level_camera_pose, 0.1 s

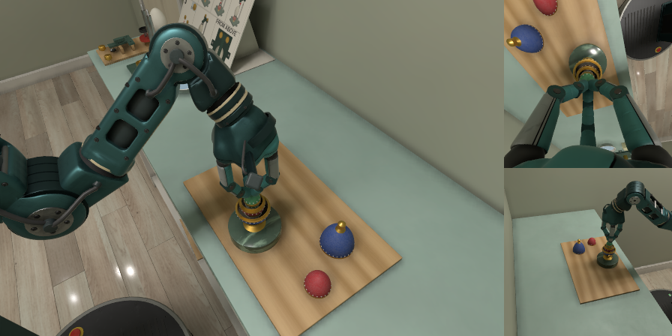R -28 413 336, 1 100 0, -93 1 36, 0, tips 0 -7 153, 6 4 153, -7 4 153. Camera 557, -4 74 68, 100 6 0
R493603334501600500407501536000t500500500i500500500m500500500

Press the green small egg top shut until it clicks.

R493606334500600500407500536000t500508496i490494495m509495495
